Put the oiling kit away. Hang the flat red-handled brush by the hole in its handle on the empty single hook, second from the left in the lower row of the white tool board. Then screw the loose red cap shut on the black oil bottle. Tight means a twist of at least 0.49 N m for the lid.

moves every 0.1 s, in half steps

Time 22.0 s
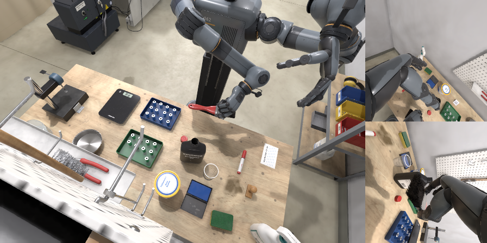C561 R545675366433573514468489406029t516514624i526573625m506545563r486543557e508602414 L575591332423561481451461578096t517513622i529394624m506393625r482393621e658613396

R500460500e500460500 L500460500e500460500
R500460500e500460500 L500460500e500460500
R500462500e500460500 L500462500e500462500
R500470500e502464499 L500470500e502468501
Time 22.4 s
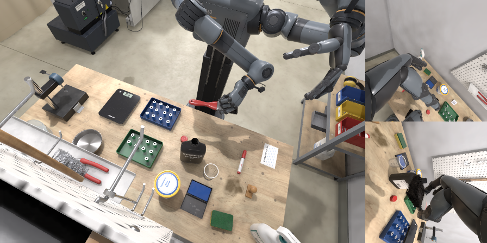C561 R545668365433573514468489406029t516514624i526573625m506545563r486543557e508594414 L575584331423561481451461578096t517513622i529394624m506393625r482393621e658604396

R500482500e502476499 L499482502e502480501
hold
L500498500
hold
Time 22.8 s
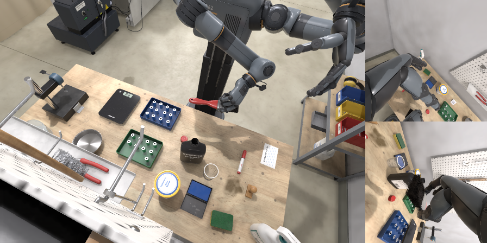C561 R545665365433573514468489406029t516514624i526573625m506545563r486543557e509591414 L575581331423561482451461578096t517513622i529394624m506393625r482393621e659602397

hold
hold
R498486499503492497500
R494472494506484492500
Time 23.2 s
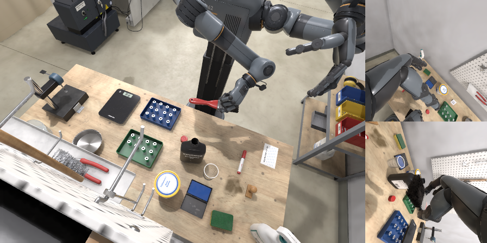C561 R545664365433573513470490405029t516514624i526573625m506545563r486543557e507590414 L575581331423561481451461578096t517513622i529394623m506393625r482393621e659602397

R488458489509476489500
R484450488510470486500
R481444485509466487500
R476446482507466488500
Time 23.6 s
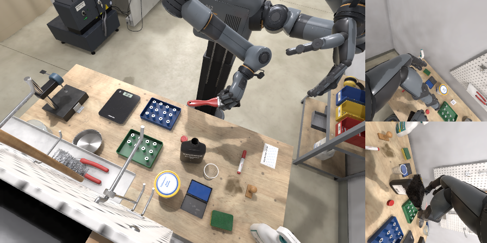C561 R542654362438578505491498400029t516514624i526573625m506545563r486543557e494582416 L575581331423561482451461578096t517513622i529394623m506393625r482393621e659602397

R475448480507466488500e427466526
R471450480505466490500
R468448478503466491500
R464452479501466489500
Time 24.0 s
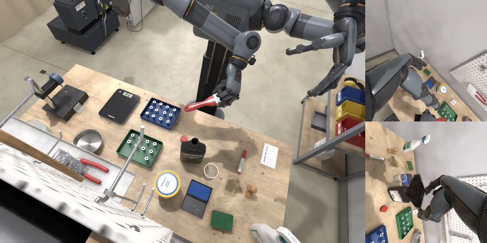C561 R536644357445583493516502401029t516514624i526573625m506545563r486543557e478576423 L575580331423560481451461578096t517513622i529394624m506393625r482393621e659602397

R458452477497466490500
R451454475496466493500
R444456473493466496500
R439458472489468497500e431500554
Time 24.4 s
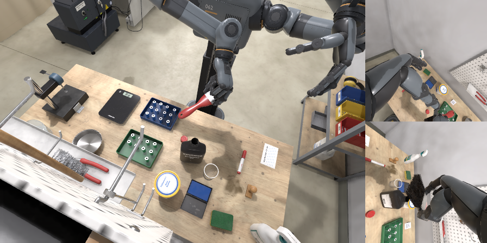C561 R526634351453585477541497409029t516514624i526573625m506545563r486543557e462576432 L574580331423560482451461578096t517513622i529394624m506393625r482393621e659602397

R434462474485470498500e432504558
R429462473483470499500e434512560
R425464473481470499500e439518560
R420466472480472502500e447518560
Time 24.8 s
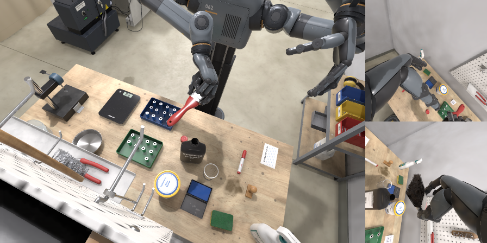C561 R512625344462582457561487422029t516514624i526573625m506545563r486543557e448578445 L575580331423560482451461578096t517513622i529394624m506393625r482393621e659602397

R415470474476476505500
R411470475475478508500
R408474478474480510500
R405478483472482513500
